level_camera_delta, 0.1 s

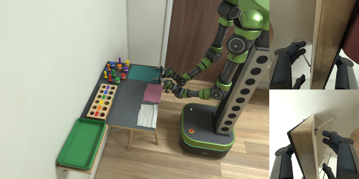R 182 1069 1343, -98 0 19, 0 100 0, 46, tips 0 -33 146, 12 30 147, -12 30 146. L 152 1068 1200, -98 0 20, 0 -100 0, 45, tips 0 32 146, 12 -30 147, -12 -30 147. Base. Camera 1045, 0 69 72, 100 0 0

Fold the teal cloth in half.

R500502499500500500499t500501500i500500500m500501500 L500503500500500500499t500499500i500500500m500499500
